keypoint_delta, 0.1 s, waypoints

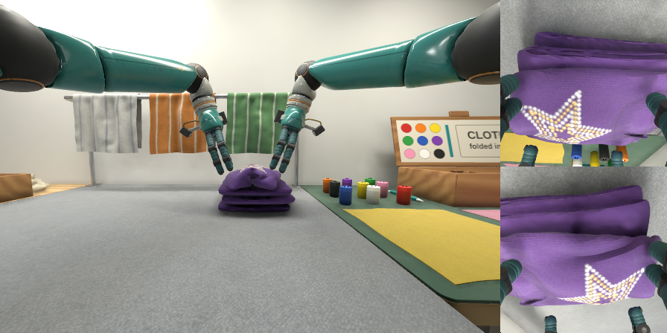R 71 33 478, -34 94 2, -8 -1 -100, 115, tips 0 -66 145, 12 66 146, -12 66 147. L -62 36 481, 34 94 2, -2 -1 100, 115, tips 0 67 146, 12 -65 147, -12 -66 146. Base. Head 0 5. Camera 927, 0 9 100, 100 0 0

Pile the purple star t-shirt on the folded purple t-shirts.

R498498494499501481501499515t500512500i500488500m500488500 L501498493500500482499500519t500487500i500512500m500513500 B500500500 E500500
